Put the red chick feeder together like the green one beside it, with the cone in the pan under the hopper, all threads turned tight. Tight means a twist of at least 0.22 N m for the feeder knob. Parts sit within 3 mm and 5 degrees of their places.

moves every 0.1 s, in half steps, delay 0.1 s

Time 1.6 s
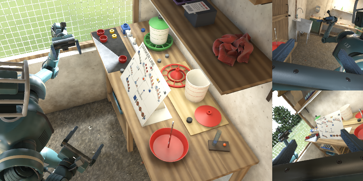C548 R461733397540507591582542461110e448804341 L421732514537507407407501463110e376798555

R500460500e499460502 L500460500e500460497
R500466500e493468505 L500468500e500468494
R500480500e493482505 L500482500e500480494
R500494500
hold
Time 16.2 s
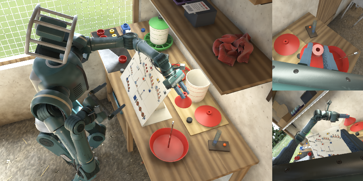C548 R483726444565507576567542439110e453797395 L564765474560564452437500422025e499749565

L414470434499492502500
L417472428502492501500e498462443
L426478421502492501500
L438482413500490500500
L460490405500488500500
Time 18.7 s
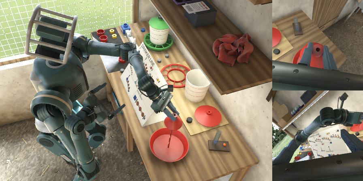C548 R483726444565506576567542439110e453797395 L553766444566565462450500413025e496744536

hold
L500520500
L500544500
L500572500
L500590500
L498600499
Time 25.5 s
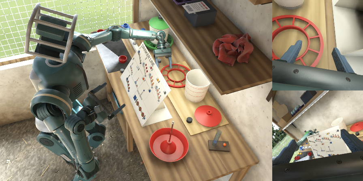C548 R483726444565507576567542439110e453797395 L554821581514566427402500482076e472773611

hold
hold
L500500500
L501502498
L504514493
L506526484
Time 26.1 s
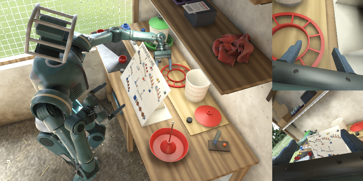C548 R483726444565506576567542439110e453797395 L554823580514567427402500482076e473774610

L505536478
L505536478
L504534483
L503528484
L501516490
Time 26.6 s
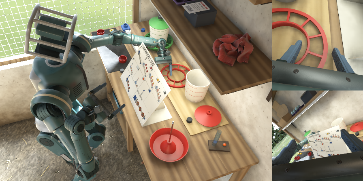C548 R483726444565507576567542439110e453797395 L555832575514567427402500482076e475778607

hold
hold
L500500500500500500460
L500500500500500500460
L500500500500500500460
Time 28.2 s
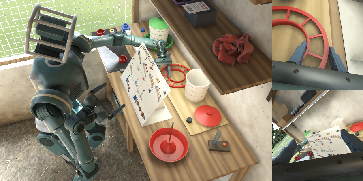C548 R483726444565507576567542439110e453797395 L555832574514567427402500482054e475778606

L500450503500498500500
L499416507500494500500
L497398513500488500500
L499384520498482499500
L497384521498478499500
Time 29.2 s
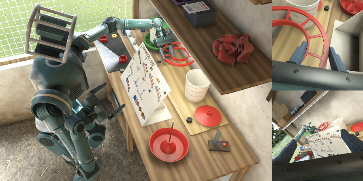C548 R483726444565506576567542439110e453797395 L557785570531567433409500458054e467762619

L532454395
L533466394500496500500e551482459
L534472392
L537478392500494497500
L540484392500490497500
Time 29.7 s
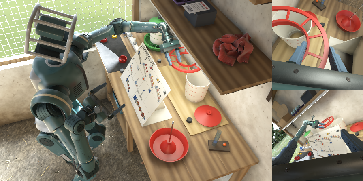C548 R483726444565507576567542439110e453797395 L566776542534567434411500454054e480758607

L543486395498488499500
L546488394500486500500
L550494395500482500500
L550498395500480497500
L550502398500480497500
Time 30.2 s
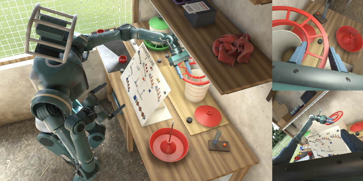C548 R483726444565507576567542439110e453797395 L578774515542567439418499442054e493755588

L550502395500478497500
L543502395500480500500
L528498390500482500500
L507492390500488497500
L489488390
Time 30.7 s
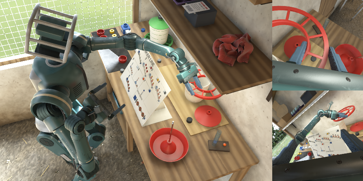C548 R484726444565507576567542439110e453797395 L586774486552566446428499430054e499750561

L464482395500504500500
L443478401500512500500
L424474411500518500500
L413476420500522500500
L409476428500524500500
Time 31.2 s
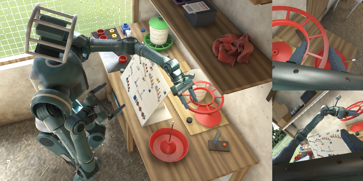C548 R483726444565506576567542439110e453797395 L571768461546566441421500438054e499747551

L404480428500526500500
L400486430500528500500
L397492433502528501500
L399502437502528501500
L405510445500528500500
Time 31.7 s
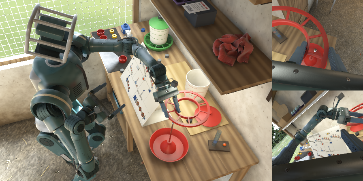C548 R483726444565506576567542439110e453797395 L545765444531567432409500459054e499746548

L422516459499524502500
L446512474499516502500
L474506488
hold
hold
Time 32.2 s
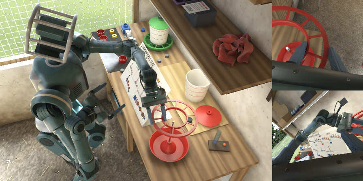C548 R483726444565506576567542439110e453797395 L532768438522567429405499470054e499748547

hold
L500522500
L500546500
L500574500
L500590500501500498500
L499602502
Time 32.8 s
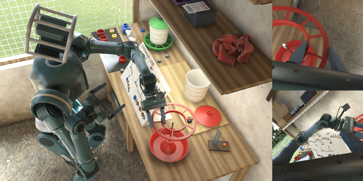C548 R483726444565507576567542439110e453797395 L532779438522567429405499470054e499755548

L499604502
L499604502e496546502
L499604502
L499600502
L497594500
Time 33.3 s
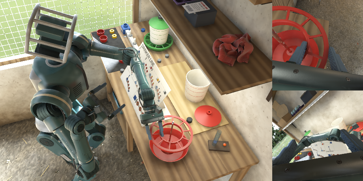C548 R483726444565507576567542439110e453797395 L532806438522567429405499470054e497768548

L498576499
L500552500502500501500
L500526500
hold
hold
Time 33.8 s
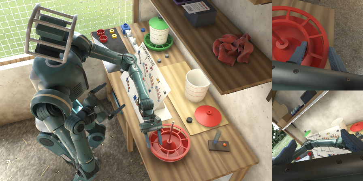C548 R483726444565507576567542439110e453797395 L532821437521568429405499470054e496774547

hold
L502510501498500499500
L500522503
L500528503
L500524500
L498518499
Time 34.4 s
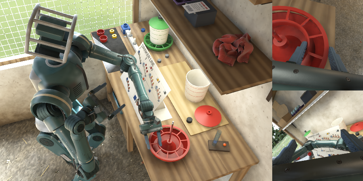C548 R483726444565507576567542439110e453797395 L532825438522567429405499470054e495777547

L499512502500502500514
L500506500502500501500
L500502500
hold
hold
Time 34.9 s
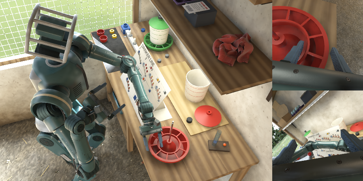C548 R483726444565507576567542439110e453797395 L532827438522567429404499470068e494778547

hold
L498482509
L494462519
L490436531
L483420535
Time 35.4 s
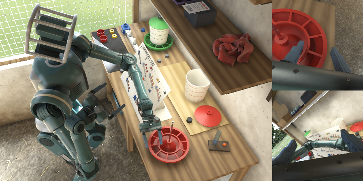C548 R483726444565506576567542439110e453797395 L531820441522567429405499470068e496774552

L475408529498498499500
L469406521
L464404517498496499500e509446526
L462406517500494500500
L461410527497492500500
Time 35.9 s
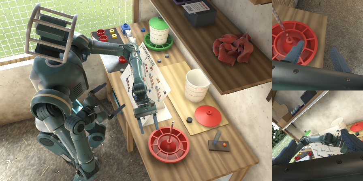C548 R483726444565506576567542439110e453797396 L522795448525566429406500467068e499761561

L460414537497492500500
L461416548496490499500
L459420554497490497500
L461426558497490500500
L462428562497488500500e487456549
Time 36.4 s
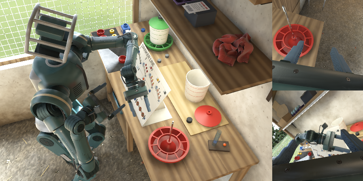C548 R483726444565506576567542439110e453797396 L512774460532563430409500459068e497752573

L464432564497488500500e483454554
L466438561497490497500e481462550
L472452548498492499500
L481468531500494500500
L491484516
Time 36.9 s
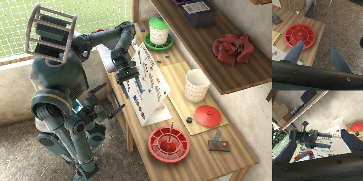C548 R483726444565506576567542439110e453797396 L504760474539562431413500451068e493743584

hold
hold
hold
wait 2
B501501504
B505503516
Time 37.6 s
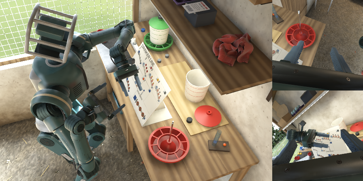C548 R483726444565506576567542439110e453797396 L504759475539562432413500451068e493743585

B511508534
B517512550
L503502503 B520515562
B522516568
B522517570
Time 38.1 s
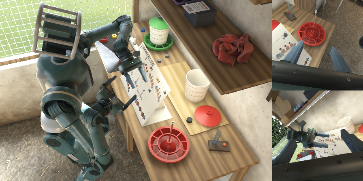C548 R499726462552507585576542450110e480797412 L514759495549562439422500438068e485743605

B521516566
B518513555
B513510541
B507506524
hold
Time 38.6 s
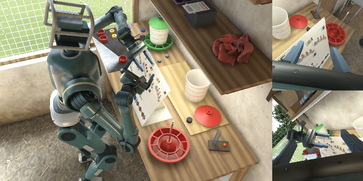C548 R515726489534507594584542466110e503797433 L523759524560562449436500424068e474743624

hold
hold
hold
hold
hold
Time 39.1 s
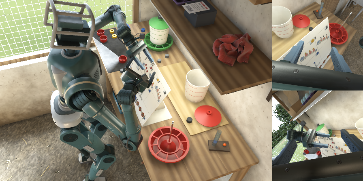C548 R514726489534507594584542466110e503797433 L523759525561562450436500423068e474743624

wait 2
R499498502
R498496506498498499500
R495492512495496496500
R493488518494494492500
R489484525492492491500
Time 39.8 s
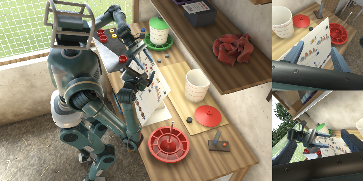C548 R514725491532508594586539467110e505794432 L523759525561562450436500423068e474743624

R485480529491490489500e521460491
R483478535488488487500e523450485
R482478540483488486500e526442482
R480480541483488486500e523436485
R480480541482490484500e521430484
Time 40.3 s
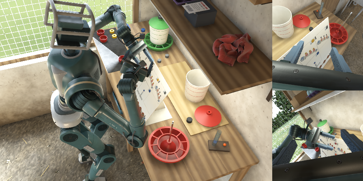C548 R510720500525516596592526472110e511781429 L523759525561562450436500423068e474743624

R483484541479492485500e518424482
R486486541478494486500e514418478
R492490538478496486500e505416475
R497492531478498486500e499420473
R503494527479502487500e490418468
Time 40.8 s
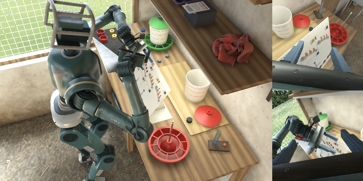C548 R506716510522532592596508474110e514760423 L523759525561562450436500423068e474743624

R511496520481506489500e483420467 Le500502500
R521496513482510490500e476422466
R526494504484512491500e470430464
R534494495485514493500e466436466
R537492487490516494500e462444467
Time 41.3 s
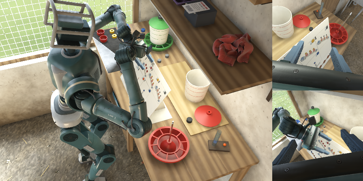C548 R511715514532544584594494467110e507741415 L523759525561562450436500423068e474743624

R540488481493518496500e459450465
R543488474495518496500e455458464
R543486468498518499500e456468465
R543486466500518500500e458474469
R540484463501516498500e461482472
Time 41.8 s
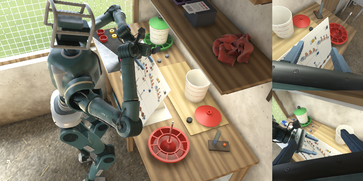C548 R522711508546547575588490453110e496730406 L523759525561562450436500423068e474743624

R534486463503514497500e464488474
R530486465504514498500e467488480
R527488468504512501500e472492481
R522490471504510501500e478496486
R518492476503508500500e484500488
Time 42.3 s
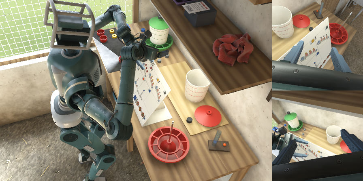C548 R530708499555545571581491442110e488728401 L523759525561562450436500423068e474743624

R512494484503506500500e488500492
R508496491e491498495
R504498495
hold
hold
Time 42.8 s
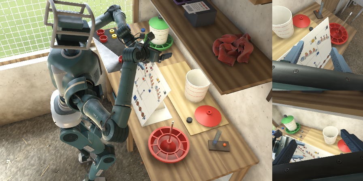C548 R532707496557543569579492439110e486728399 L523759525561562450436500423068e474743624

R509522505499502502460
R518546510495506503460
R531574516491508508460
R538590520488510511460
R541604522485510511460
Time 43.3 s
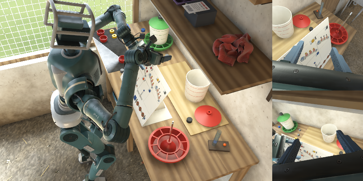C548 R537718498558549565577492436081e489730401 L523759525561562450436500423068e474743624

R543606521487510510460
R544606522488510511464e527504521
R546604523488510511500e530500526
R546602526488510511500e536502531
R548604528488510511500e543504539
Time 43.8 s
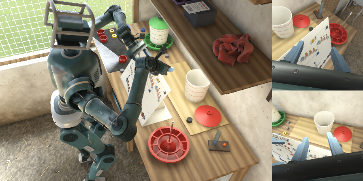C548 R549745504558562553572492431036e497731407 L523759525561562450436500423068e474743624

R552598529488508511500e544506543
R555594534488504511500e548508552
R562576548492500509500e550506561
R566556562495498506500
R567540576495500506500
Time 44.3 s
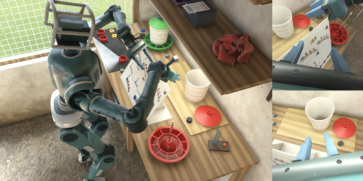C548 R564768514554571545569492428032e510732421 L523759525561562450436500423068e474743624

R562530587495508503500
R556522595495516503500
R550522595496520505500
R550528593496522505500
R546534582497520503500
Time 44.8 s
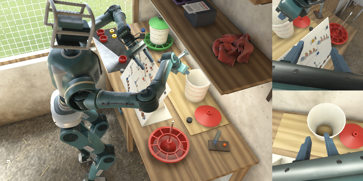C548 R579777537554576535562492422032e521733452 L523759525561562450436500423068e474743624

R534536558499514502500
R524530531
R512518510500502500500
hold
hold
